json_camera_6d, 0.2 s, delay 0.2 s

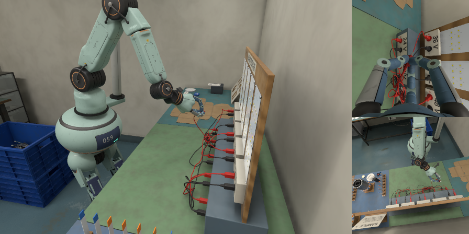R 122 -30 970, 72 32 61, 68 -17 -72, 4, tips 0 -11 146, 3 2 142, -11 9 146. Base. Camera 556, -1 -92 -40
{"arm": {"position": [0.122, -0.030, 0.970], "rotation": [0.127, -0.933, 0.337, 0.678, -0.166, -0.716], "gripper": 0.004, "thumb": [0.000, -0.011, 0.146], "index": [0.003, 0.002, 0.142], "middle": [-0.011, 0.009, 0.146]}, "base": [0.000, 0.000, 0.000]}

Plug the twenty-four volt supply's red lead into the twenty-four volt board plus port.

{"arm": {"position": [0.161, -0.024, 0.945], "rotation": [0.296, -0.919, 0.261, 0.468, -0.099, -0.878], "gripper": 0.007, "thumb": [0.000, 0.008, 0.135], "index": [-0.011, -0.006, 0.131], "middle": [0.012, -0.009, 0.128]}, "base": [0.000, 0.000, 0.000]}
